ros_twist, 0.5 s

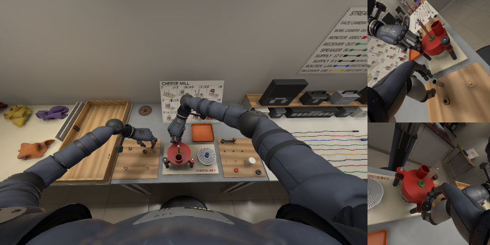R 471 29 987, 0 1 -100, -84 54 1, 32, tips 15 23 124, 24 70 125, 6 70 125, -10 40 65, -21 39 59. L 442 202 962, 0 0 -100, -18 98 0, 29, tips 15 -24 124, 24 -69 125, 7 -69 125, -10 -40 66, -21 -39 60. Base. Head 0 54. Camera 124 2 1626, 58 0 -81, 0 -100 0

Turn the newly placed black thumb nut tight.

right_twist: {linear: {x: 0.001, y: -0.002, z: 0.000}, angular: {x: 0.00, y: -0.01, z: 0.07}}
right_gripper: {position: 0.030}
right_thumb: {thumb_x: 0.000, thumb_y: 0.008, thumb_z: 0.000}
right_index: {index_x: 0.000, index_y: -0.008, index_z: 0.000}
right_middle: {middle_x: 0.000, middle_y: -0.008, middle_z: 0.000}
right_ring: {ring_x: 0.000, ring_y: 0.000, ring_z: 0.002}
right_little: {little_x: 0.000, little_y: 0.000, little_z: 0.000}
left_twist: {linear: {x: 0.000, y: 0.000, z: 0.000}, angular: {x: 0.00, y: 0.00, z: 0.00}}
left_gripper: {position: 0.030}
left_thumb: {thumb_x: 0.000, thumb_y: 0.000, thumb_z: 0.000}
left_index: {index_x: 0.000, index_y: 0.000, index_z: 0.000}
left_middle: {middle_x: 0.000, middle_y: 0.000, middle_z: 0.000}
left_ring: {ring_x: 0.000, ring_y: 0.000, ring_z: 0.000}
left_little: {little_x: 0.000, little_y: 0.000, little_z: 0.000}
cmd_vel: {linear: {x: 0.000, y: 0.000}, angular: {z: 0.000}}
head: {pan: 0.00, tilt: 0.00}
